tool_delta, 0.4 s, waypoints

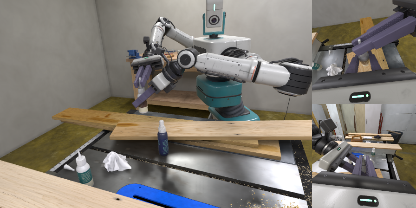R -77 202 726, -20 31 -93, -95 16 26, 14. L -88 278 736, -71 64 30, 39 0 92, 35. Camera 424, -3 37 93, 100 8 0

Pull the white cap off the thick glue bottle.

R519497494501501501487 L496500503500500500466
